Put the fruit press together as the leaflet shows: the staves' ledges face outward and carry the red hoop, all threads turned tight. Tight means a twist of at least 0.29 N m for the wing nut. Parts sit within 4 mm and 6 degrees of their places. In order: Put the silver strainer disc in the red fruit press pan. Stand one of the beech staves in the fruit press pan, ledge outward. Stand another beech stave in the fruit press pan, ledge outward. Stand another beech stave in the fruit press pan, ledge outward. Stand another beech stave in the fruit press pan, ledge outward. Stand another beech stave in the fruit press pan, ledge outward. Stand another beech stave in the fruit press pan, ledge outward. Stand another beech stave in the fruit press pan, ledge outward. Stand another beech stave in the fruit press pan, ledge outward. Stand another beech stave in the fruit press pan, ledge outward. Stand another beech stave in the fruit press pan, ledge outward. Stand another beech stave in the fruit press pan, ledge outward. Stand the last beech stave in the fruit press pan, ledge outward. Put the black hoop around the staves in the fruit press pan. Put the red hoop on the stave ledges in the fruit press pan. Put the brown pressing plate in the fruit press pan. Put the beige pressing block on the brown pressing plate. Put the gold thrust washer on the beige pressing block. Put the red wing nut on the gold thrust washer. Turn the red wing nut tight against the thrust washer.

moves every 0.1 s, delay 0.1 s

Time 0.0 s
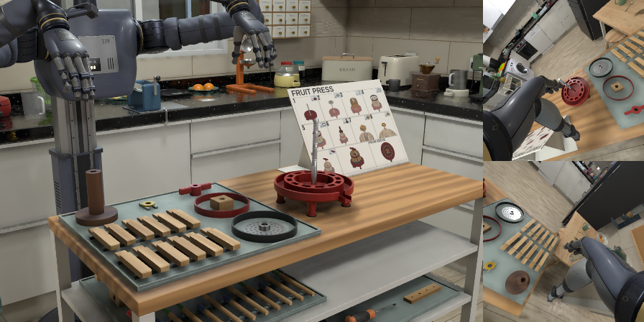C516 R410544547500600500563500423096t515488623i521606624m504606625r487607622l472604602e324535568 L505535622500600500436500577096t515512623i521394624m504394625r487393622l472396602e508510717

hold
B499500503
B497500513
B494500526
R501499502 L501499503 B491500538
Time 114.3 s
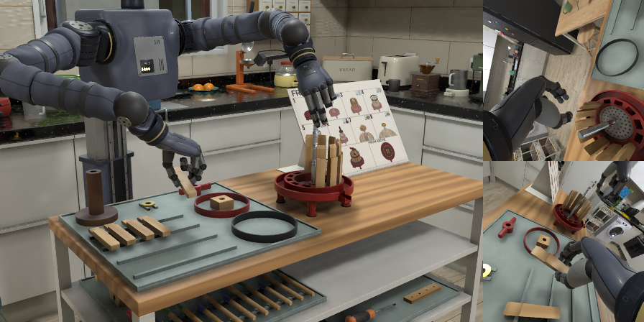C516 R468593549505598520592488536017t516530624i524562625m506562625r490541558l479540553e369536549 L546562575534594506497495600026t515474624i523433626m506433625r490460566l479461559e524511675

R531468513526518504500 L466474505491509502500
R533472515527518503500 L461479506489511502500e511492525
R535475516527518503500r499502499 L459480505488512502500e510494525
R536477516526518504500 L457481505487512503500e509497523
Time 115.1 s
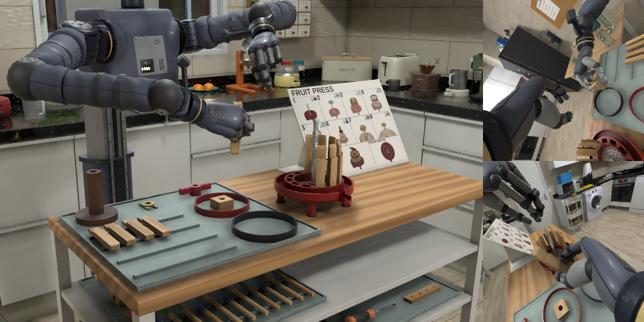C516 R498568564524557578596495474017t515530624i524562625m506562625r490543556l478541551e385538547 L513543578524590465528528592026t515474624i523433626m506433625r490460566l479461559e532505692

R513491507510507501500 L482506498496505501500
R506496502505504500500 L490514494498502501500
L495519493
L498517494500500500500
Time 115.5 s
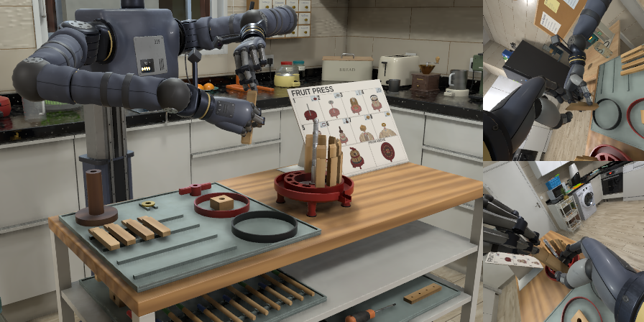C516 R504564567531547583594500465017t515530624i524562625m506562625r490543556l478541551e387538547 L505546576520588458533534588026t515474624i523433626m506433625r490460566l479461559e533509693

L499511496
L500505499
hold
hold
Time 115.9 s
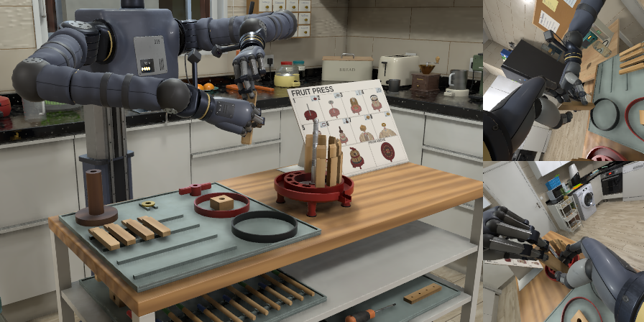C516 R504564567531547583594500465017t515530624i524562625m506562625r490543556l478541551e387538547 L505551575521588458533534588026t515474624i523433626m506433625r490460566l479461559e532513691

hold
Lt500494500i499503500m498503500
Li498506498m498506497
Lt500494500i499506498
Lt501493500i499506498m499506497
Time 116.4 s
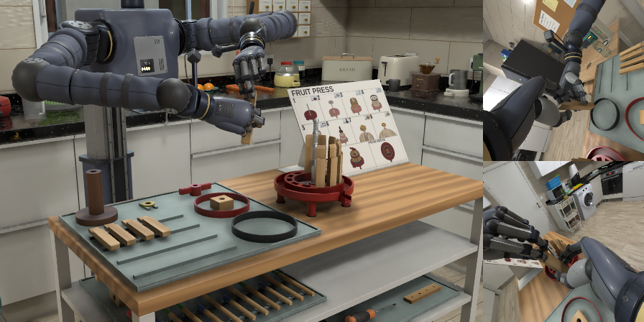C516 R504564567531547583594500465017t515530624i524562625m506562625r490543556l478541551e387538547 L505551575521588458533534588017t515469624i522437625m505437623r490460566l479461559e532513691

Lt501493500i500506498m500505498
Lt501493499i499506498m500505498
Lt501493499i499505498m500505498
Lt501490497i499505498m500505498
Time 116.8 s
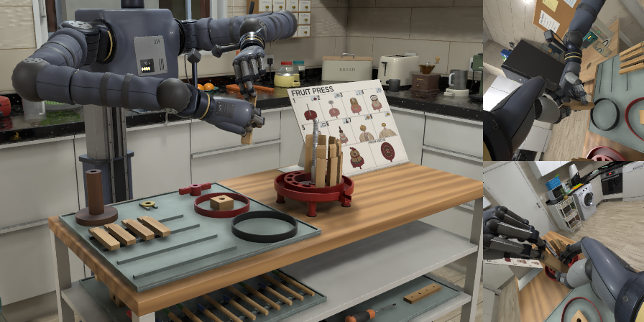C516 R504564567531547583594500465017t515530624i524562625m506562625r490543556l478541551e387538547 L505551575521588458533534588006t516463624i522443623m504443621r490460566l479461559e532513691

Lt501489497i500506498
Lt500488497
Lt500488496m500505498
Lt499487496
Rt501511497i499495498m500494498
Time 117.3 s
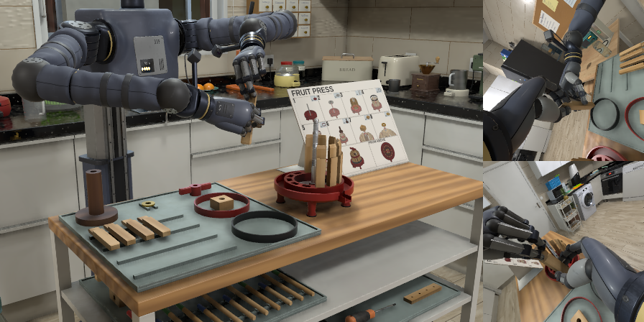C516 R504564567531547583594500465017t515530624i524562625m506562625r490543556l478541551e387538547 L505551575521588458533534588004t516462625i522443623m504443621r490460566l479461559e532513691

R500499501t500504499i500498499m500498499 L500499500
R500498501t500499500i500501500m500501500 L500498500
R500497501t500498500i500502500m500502500 L500498500
Rt500497500i500503500m500503500 L500498500
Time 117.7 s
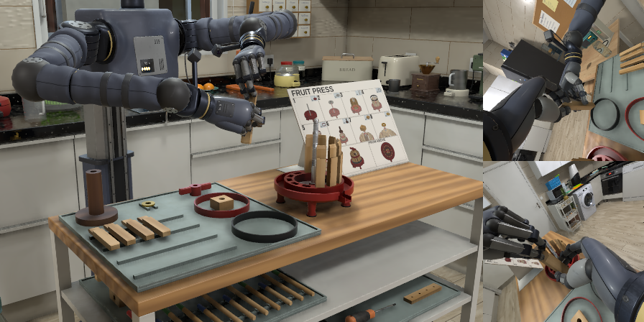C516 R504564567531547582594500465020t515528624i524563625m507563626r490543556l478541551e387538547 L505550575521588458533534588004t515462625i522443623m504443621r490460566l479461559e532512691

R499498499t500496500i500504500m500504500
R498498495i500505500m500506500r500498504l500500503
R495495488t500498500m500504500l500499503e498495499 L501499500
R491495483498499500500r500498507l501498506 L504499500501500499500
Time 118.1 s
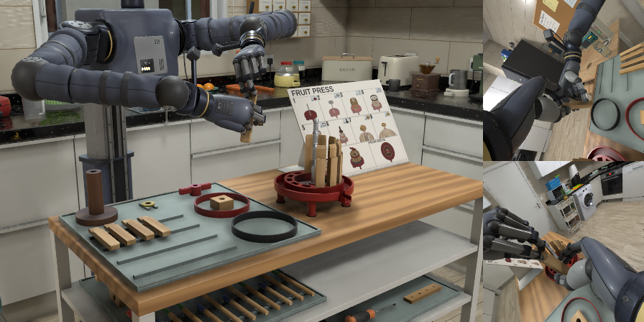C516 R503563566531547583594500465029t515524624i524568625m507568626r490542557l478541552e387537547 L505550575521588458533534588003t515462625i522443623m504443621r490460566l479461559e532512691

R484498480492495499500l500499504 L512496498505501498500
R477506480486490498500r500500502l500500503 L521493496508501497500
R471514482481486497500r500500502l500500502 L530491494511502496500
R467520485476484497500r500500502 L536491493513502495500
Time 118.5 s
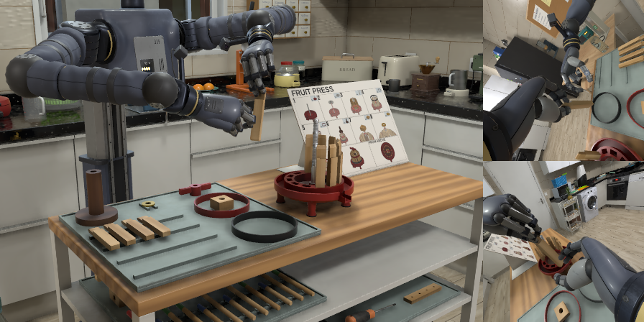C516 R495564557524559577597493475030t515524624i524569625m507569626r490541563l478540557e384536547 L512548574523591465535525590003t515462625i522443623m504444621r490460566l479461559e531508689

R466523487474482497500 L538493493514503494500
R465523488474482497500r500500502l501500501e484495501 L537497493514503494500
R465523488474482496500e483494501 L534503494513503495500
R464523488473481496500 L529508496511502496500
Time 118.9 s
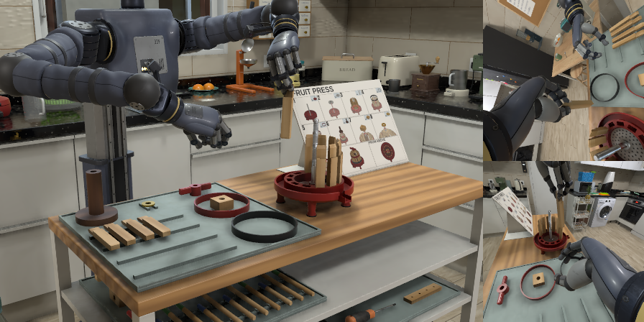C516 R479575550510584554599484505030t515524624i524569625m507569626r490541565l478539559e378535548 L529546571530594484540503591003t515462625i522443623m504444621r490460566l479461559e527507680

R463524488473482497500r500499501l500500501 L520517499507501497500
R464524489474482497500 L511525502503501498500e500510496
R464524489474482497500 L506530504e504511503
R465525490475482497500 L503532505e506514505
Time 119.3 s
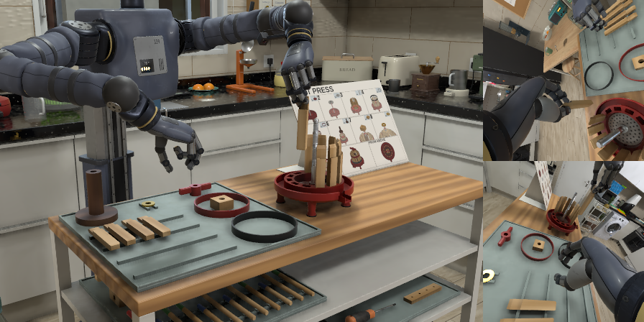C516 R463586544505598518592488538030t515524624i524569625m507569626r490540566l478539560e368533549 L536555571532594492542493590003t515462625i522443623m504444621r490460566l479461559e523510673

R470526491478485497500 L502532505e506516505
R477528493484489498500 L501532504e505515505
R486529496491494499500 L503529506e505513506
R495528498496497499500 L504524508
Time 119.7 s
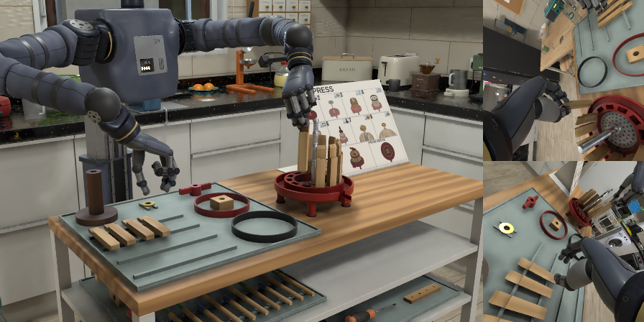C516 R451598539508599490582499557030t515524624i524569625m507569626r490540566l478539560e358531552 L537569573533594492542493590003t515462625i522443623m504444621r490460566l479461559e526517675

R499525500499499500500 L505519510
R501519501 L504513509
R501511501 L503507506
R499505500 L500502503
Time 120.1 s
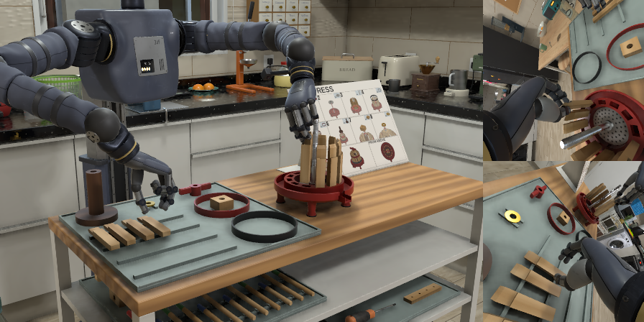C516 R451608539508599489581500559030t515524624i524569625m507569626r490540566l478539560e359534552 L539576576533594492542493590003t515462625i522443623m504444621r490460566l479461559e528521679

hold
R500500500 L500500500
hold
hold
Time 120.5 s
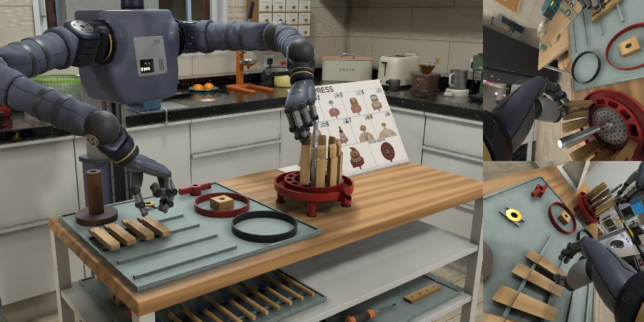C516 R450609539508599489581500558030t515524624i524569625m507569626r490540566l478539560e359535552 L539576577533594492542493590003t515462625i522443623m504444621r490460566l479461559e528521680

hold
hold
L500500500501500500500
R500501500 L501500499502499499500
R500503501 L501501499
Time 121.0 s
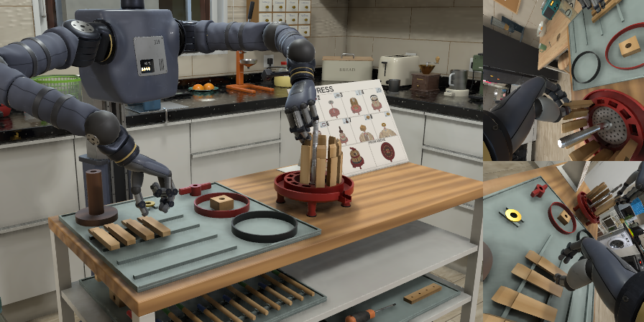C516 R450609539508599489581500558030t515524624i524569625m507569626r490540566l478539560e359535552 L539577577533594492542493590003t515462625i522443623m504444621r490460566l479461559e528521679

R501505501 L501502499501500499500
R501506501 L501504500
R501506501 L500504500501500500500
R501505501 L500504501
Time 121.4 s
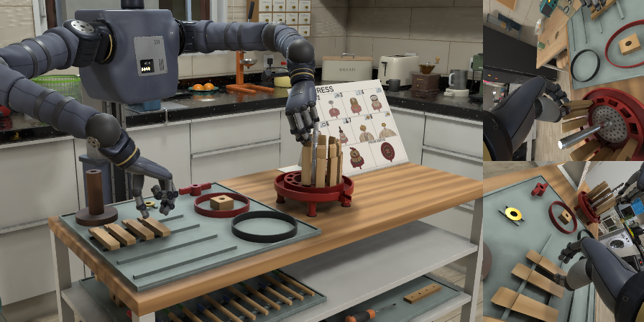C516 R451611539508599489581500558030t515524624i524569625m507569626r490540566l478539560e360535552 L540578576534594494542491590003t515462625i522443623m504444621r490460566l479461559e527521678

R501505501 L500505500
R500506501 L500505500
R500506501 L500505500
R500505500 L500505501
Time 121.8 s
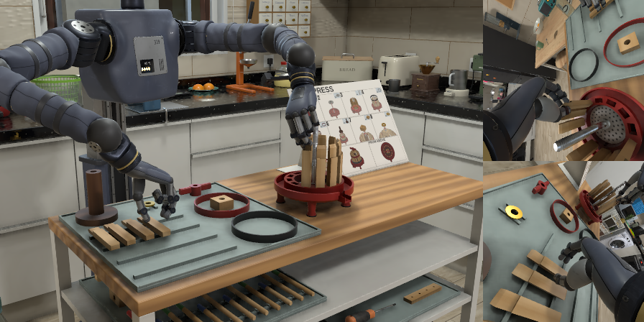C516 R451613539508599489581500558030t515524624i524569625m507569626r490540566l478539560e360537552 L540580576534594495542490590003t515462625i522443623m504444621r490460566l479461559e527522678

R500505500 L500506501
R500505500 L500506500
R501505501 L500505500
R502505502 L500505500
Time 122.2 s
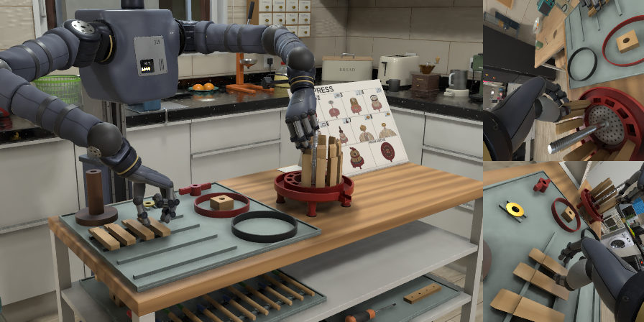C516 R451616539508599489581500558030t515524624i524569625m507569626r490540566l478539560e361537552 L540582576534594495542490590003t515462625i522443623m504444621r490460566l479461559e527524677

R502505502 L500505500
R501503502 L500504500
R501501501 L500502500
hold
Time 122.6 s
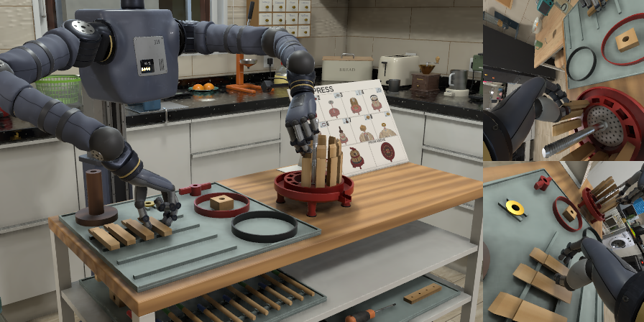C516 R452618540508599489581500558030t515524624i524569625m507569626r490540566l478539560e362538552 L540584576534594495542490590003t515462625i522443623m504444621r490460566l479461559e527525677

hold
hold
R500500500t500505500i500496500m500494500 Lt499497499i500503499m500502499
Lt501500500i500500501m500500501
Ri500496500m500494500 Lt500501500i500498500m500498500
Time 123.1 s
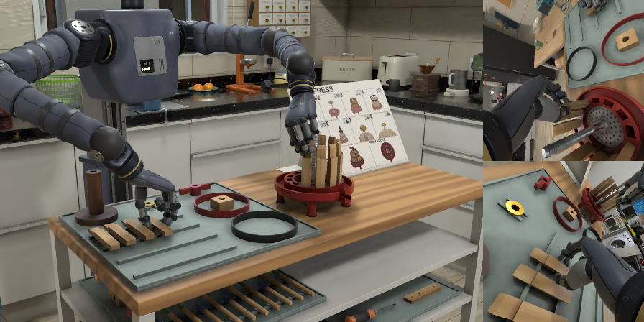C516 R452618540508599489581500558026t515526624i524567625m507567626r490540566l478539560e362538552 L540584576534594495542490590004t515463625i522443623m504444621r490460566l479461559e527525677

Rt500504500i500495500m500494499 Lt500502500i500497500m500497500
Rt500499500m500499499 Lt500503500i500496500m500496500
Ri500495500 Lt500510500i500492501m500492502
Rt500502500i500499500m499499500 Li501492502m501492503
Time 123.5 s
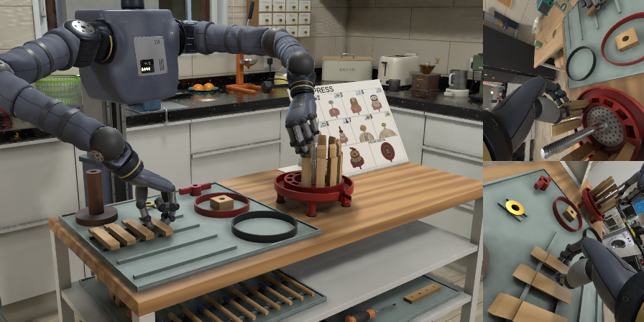C516 R452618540508599489581500558021t515527625i524562625m507563625r490540566l478539560e362538552 L540585576534594495542490590011t515465625i522439623m504440621r490460566l479461559e527525677

Rt501509498i500498499m499496499r500500499l501500499 Lt500507499m502494503
Rt501515496i499497498m499493498r500500497l501500497 Li501499501m502498502
Rt501516495i499494498m500492497
R500497500r500500497 L500498501i501500500
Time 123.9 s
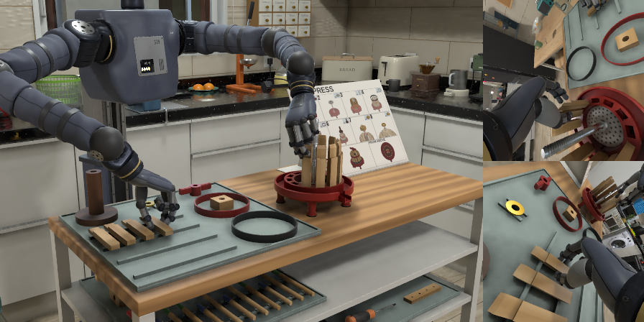C516 R452618540508599489581500558018t515530624i524562625m506562625r490540564l479540557e362538552 L540585576534594495542490590026t515474624i523433625m506433625r490460566l479461559e527525677

R500493500t501513496i499493498r500500497l500500498 L500494501m501500500
R502484500501501500500l500500498 L500487500
R505473501504503500500r500500497l500500498e498497500 L500479500e501486501
R512464502509506501500r500500497l501501498e505491497 L500472501e500482502
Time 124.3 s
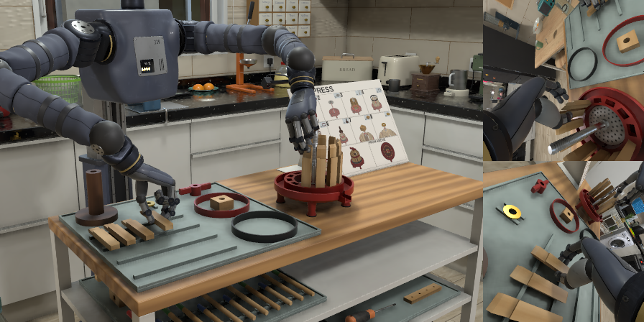C516 R453613540508599490582499557018t515530624i524562625m507562625r490540561l479540555e361537552 L540581576534594495542490590026t515474624i524433625m506433625r490460566l479461559e527524678

R521459503516511503500e515491494 L500468501e499481502
R531455502522515503500r500501497l500501498 L500466500
R536456503525517504500 L500465499499500500500
R540460504526517504500 L495466497497499501500
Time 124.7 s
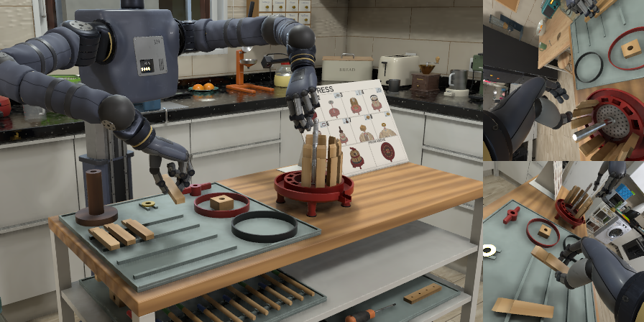C516 R463594542505599515591489540018t515530624i524562625m507562625r490540558l479541553e366535550 L540566576534594494542490590026t515474624i524433625m507433625r490460566l479461559e527516678

R544466506526518503500r500501499l500501498 L489469494494499503500
R548472507526518503500 L484473490491498504500
R551475508526518504500e538503498 L479476488488498505500
R552477508526518504500t500513497r500501499e537503500 L477478486486498505500
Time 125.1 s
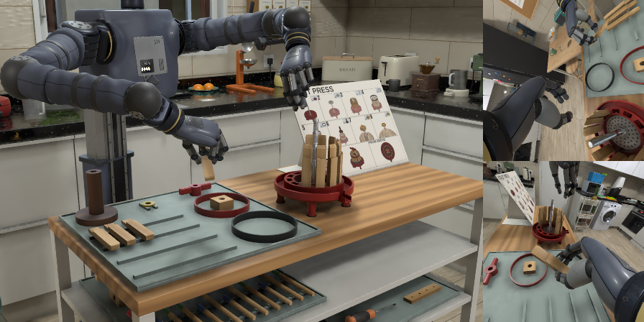C516 R483580545509586551598484509018t515530624i524562625m507562625r490541557l478542551e381537547 L534554573530594485540502592026t515474624i524433625m507433625r490460566l479461559e527511680

R551478508526518503500e535503501 L477478486485498505500
R549479508525518503500 L477479486486498506500
R547480508524517503500r499501499 L478481486487498505500e500495503
R539484508520514503500e524508505 L481489488489498504500e500495501
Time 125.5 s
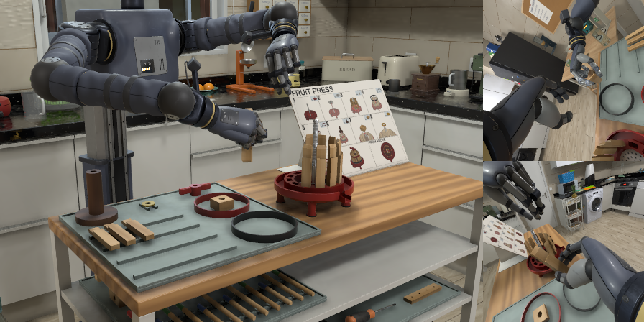C516 R508568550524557578597494475018t515529624i524562625m507562625r490542556l478542551e400538548 L523543565523590464535527590026t515474624i524433625m507433625r490460566l479461559e528509682

R527489505513510502500e515508505 L486500490493499503500
R514494503507506501500 L492511492496499502500
R505497501503503500500 L496518492
L497518493
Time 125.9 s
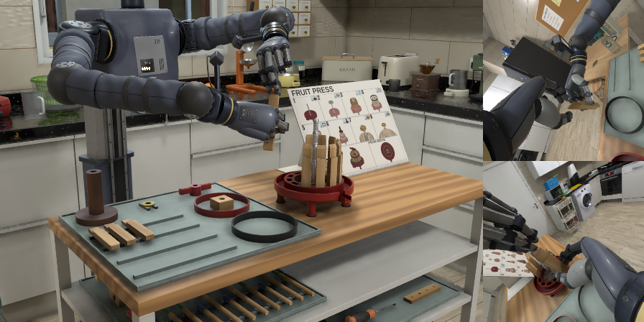C516 R516564552531547583594501465018t515529624i524562625m507562625r490543556l478542551e405540550 L519545561521588458533534588026t515474624i524433625m507433625r490460566l479461559e528510681

L498514495
R500500500 L499508498
L500504500
hold
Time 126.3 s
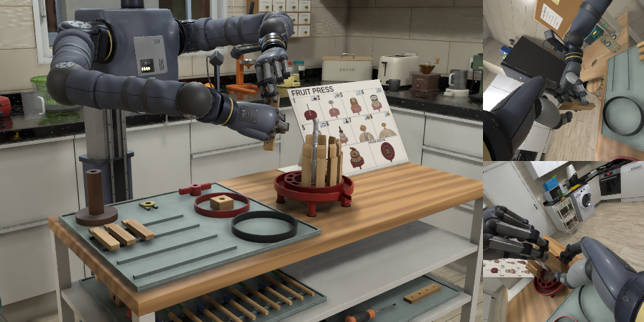C516 R516564552531547583593500465018t515529624i524562625m507562625r490543556l478542551e405540550 L518551559520588458532534588026t515474624i524433625m507433625r490460566l479461559e527513679

hold
hold
Lt500495501i498503501m498503501
Li498506499m498506498
Lt500494500i498506498
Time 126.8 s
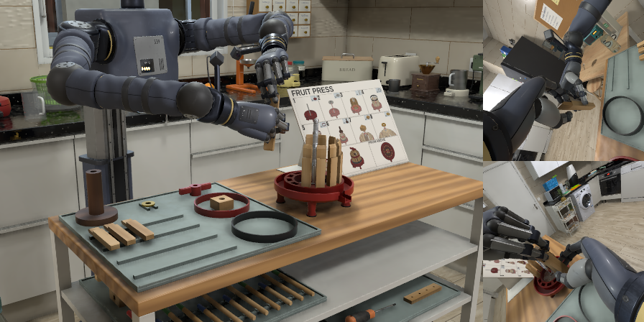C516 R516564552531547583594500465018t515529624i524562625m507562625r490543556l478542551e405540550 L518551559521588458533534588023t515472625i523434626m506434625r490460566l479461559e527513679

Lt501492499i499506498m499506497
Lt501491499i499506498m500506497
Lt501492499i500505498m500506497
Lt501493499i500506498m500505497
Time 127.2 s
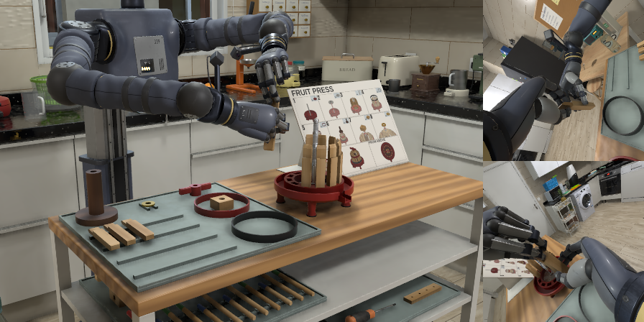C516 R516564552531547583594500465018t515529624i524562625m507562625r490543556l478542551e405540550 L518551559521588458533534588006t516463624i521442623m504442622r490460566l479461559e527513679

Lt501490498i500505498m500505497
Lt500489497m500505497
Lt500488496i500505498m500505497
Lt499487496
hold
Rt501510497i499496499m499494497 Lt498487495i499505498
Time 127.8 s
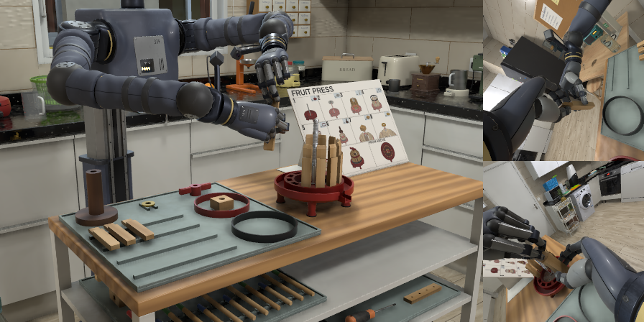C516 R516564552531547583594500465018t515529624i524562625m507562625r490543556l478542551e405540550 L518551559521588458533534588004t516462625i522443622m504443621r490460566l479461559e527513679

R500499501t500504499i500499499m500498499 L499499500
R500498501t500499500i500501500m500501500 L500498500
R500498500t500498500i500502500m500502500 L500497500
R499498500t500497500i500503500m500503500 L500497500
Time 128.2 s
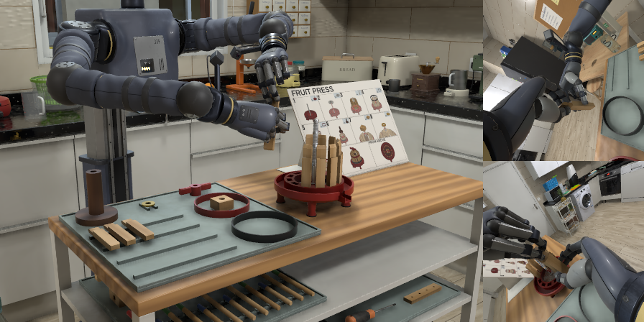C516 R516564552531547583594500465019t515528624i524563625m506563625r490543556l478542551e405540549 L518550559520588458533534588004t515461624i522443622m504443621r490460566l479461559e527513679

R499498499t500496500i500504500m500504500
R498497496i500505500m500506500r500500503l500498504
R495495489m500504500r500499503l500499503 L500500501501501499500
R490494483498498499500r500498507l501498506 L501499503501502499500
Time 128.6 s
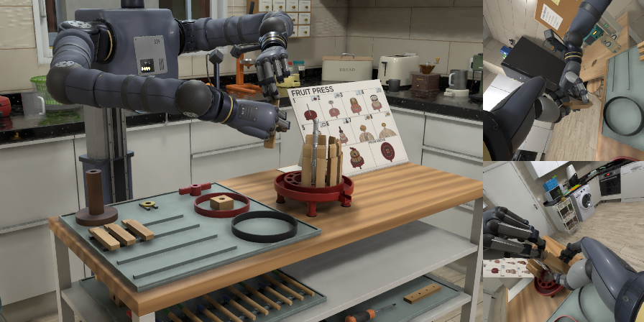C516 R516563551531547583594500465028t515525624i524567625m506567625r490542556l478541551e405540549 L518550559521588458533534588003t515461624i521443622m504443620r490460566l479461559e527513679

R480498482492495499500r500499504 L504496507504506497500
R470506484486491498500r500499503l500500503 L507494512507511495500
R459514489481486497500r500500502l500500502 L508491517509516493500
R452519493476483497500r500500502e471495495 L509491521511518492500
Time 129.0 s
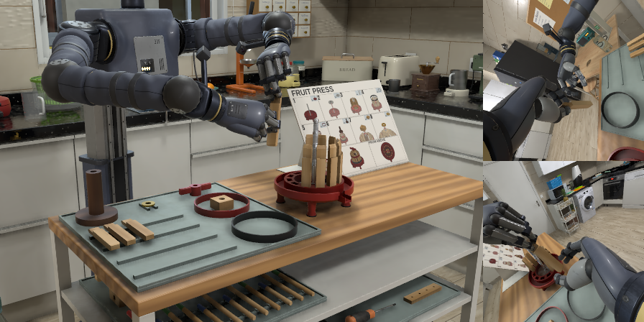C516 R507563543526556579596495472031t515524624i524569625m506569625r490541562l478540557e401539549 L520548562521590461542527586003t515461624i521443622m504443620r490460566l479461559e528513680

R449520494474482497500r500500502l501499502e466493496 L510493522511519492500
R448520495474482496500t500501500r500500502l501500501e462494498 L510495521511520492500
R447520495474482496500l501500501 L510499520512519492500
R446521495474482497500r500500502 L509504519511517493500
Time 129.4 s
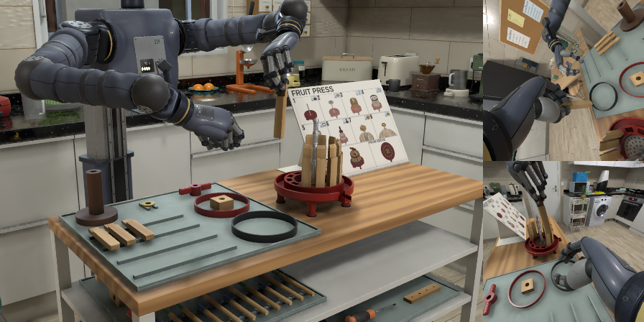C516 R485573540512581557599485501031t515524624i524569625m506569625r490541565l479539559e386537547 L524546572522593470568508573003t515461624i521443622m504443620r490460566l479461559e528513680

R447521495474482497500 L508513515508513495500
R448523496474482497500 L507522511506509496500
R450526497474481497500 L505530507e502509501
R452529497475482497500 L504535504
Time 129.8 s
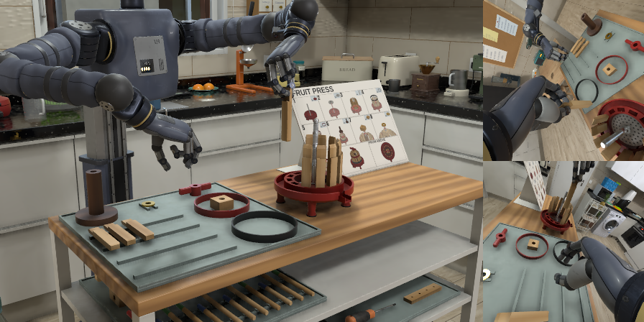C516 R461583536505597523593487533030t515525624i524569625m506569625r490541566l479539559e367534550 L528551578525594476581493558003t515461624i521443622m504443620r490460566l479461559e527515678

R460530497478485497500 L505537503
R470530498483489498500 L504536503
R483530499491493499500 L506531505
R493529499497497500500 L509526506
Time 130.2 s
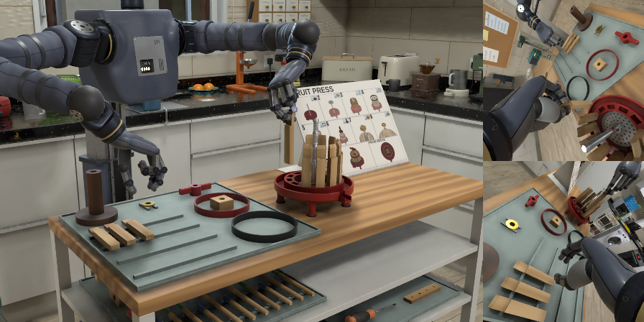C516 R444596534508599491583499556030t515525624i524569625m506569625r490541566l479539559e353531554 L529567580525594477582492557003t515461624i521443622m504443620r490460566l479461559e528522679

R499526500 L510519506
R500520500 L508514505
R500512501 L504507504
R500505500 L501502502
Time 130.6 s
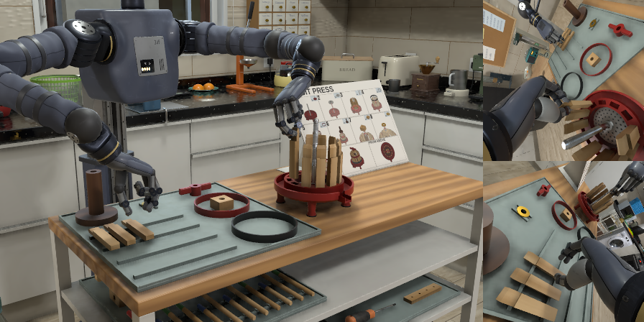C516 R442607534508599489581500558030t515525624i524569625m506569625r490541566l479539559e354533554 L533576582525594477581492558003t515461624i521443622m504443620r490460566l479461559e529528682

hold
L500500500
hold
hold
hold
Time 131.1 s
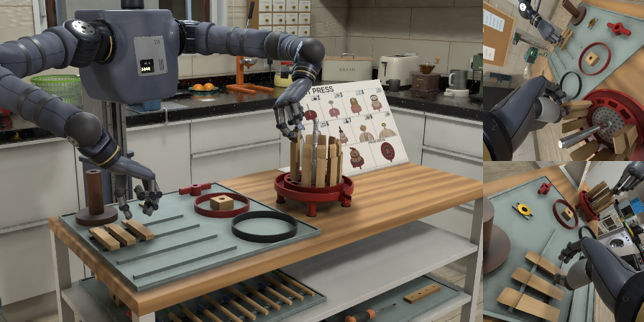C516 R442609534508599489581500558030t515525624i524569625m506569625r490541566l479539559e354534554 L534576583525594477581492557003t515461624i521443622m504443620r490460566l479461559e529528682

R500500501 L500500500501500500500
R500502501 L501501499502499500500
R500504501 L502502497502499501500
R501505501 L501503497502499501500
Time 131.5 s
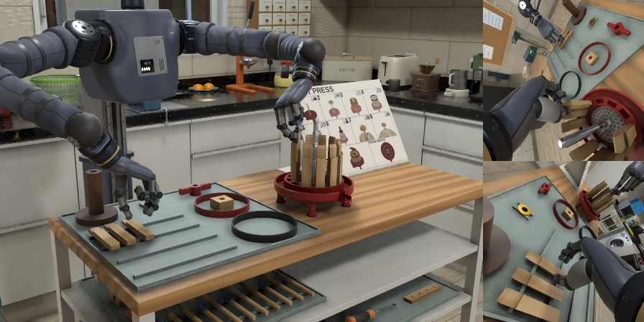C516 R442609534508599489581500558030t515525624i524569625m506569625r490541566l479539559e354534554 L534577582525595479581491558003t515461624i521443622m504443620r490460566l479461559e529528681

R501506501 L501503498
R501506501 L501503499501499500500
R501505501 L500503500e499499499
R501505501 L499504501e500499501
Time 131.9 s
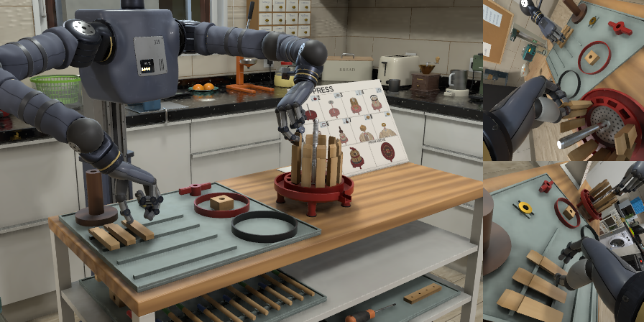C516 R443612534508599489581500558030t515525624i524569625m506569625r490541566l479539559e355535554 L535578581525595481580491559003t515461624i521443622m504443620r490460566l479461559e527528679

R501505500 L500504501
R500505500 L500506500
R500506500 L500506500
R500506500 L500505500
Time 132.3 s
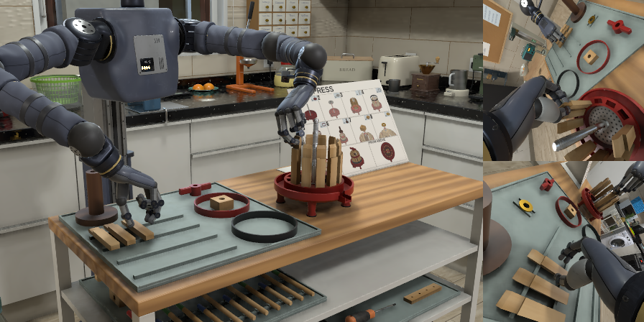C516 R443614534508599489581500558030t515525624i524569625m506569625r490541566l479539559e356535554 L534581582525595481580491559003t515461624i521443622m504443620r490460566l479461559e527529679

R501505501 L500505500
R501504502 L500505500
R502504502 L500505501
R502504502 L500505501
